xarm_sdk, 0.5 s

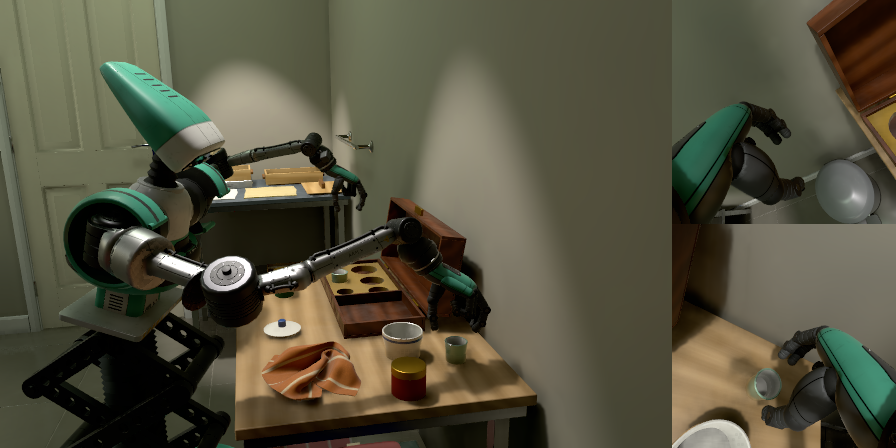R 744 -165 79, 0 0 -100, 100 9 0, 62, tips 15 8 124, 24 85 125, 6 85 125, -10 40 66, -21 40 60. L 477 476 172, 1 0 -100, -94 -34 0, 51, tips 15 -14 125, 24 -80 126, 6 -80 126, -10 -41 66, -22 -39 59. Base. Camera 642 -1217 547, -12 96 -24, 99 11 -3
right.set_servo_cartesian([744.4, -164.5, 78.8, -179.9, 0.0, 95.4])
right.set_gripper_position(548)
right.move_thumb(15.2, 8.2, 124.4)
right.move_index(24.0, 85.0, 125.2)
right.move_middle(6.1, 85.2, 125.3)
right.move_ring(-10.0, 39.9, 66.2)
right.move_little(-21.2, 39.5, 59.6)
left.set_servo_cartesian([477.5, 476.2, 172.4, -179.8, -0.3, -70.0])
left.set_gripper_position(454)
left.move_thumb(15.2, -13.6, 124.6)
left.move_index(23.9, -80.0, 125.6)
left.move_middle(6.3, -79.7, 125.7)
left.move_ring(-9.9, -40.5, 66.1)
left.move_little(-21.6, -38.8, 59.2)
base.move(0.0, 0.0, 0.0)

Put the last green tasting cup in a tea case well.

right.set_servo_cartesian([747.3, -162.5, 53.8, -180.0, 0.1, 95.5])
right.set_gripper_position(494)
right.move_thumb(15.2, 13.8, 124.4)
right.move_index(24.0, 82.5, 125.2)
right.move_middle(6.1, 82.7, 125.3)
right.move_ring(-10.0, 40.3, 65.1)
right.move_little(-21.8, 39.6, 59.2)
left.set_servo_cartesian([477.4, 476.2, 172.5, -179.8, -0.3, -70.0])
left.set_gripper_position(455)
left.move_thumb(15.3, -13.3, 124.5)
left.move_index(23.8, -80.7, 125.6)
left.move_ring(-9.9, -40.6, 65.4)
left.move_little(-21.1, -38.8, 58.3)
base.move(0.0, 0.1, 0.0)
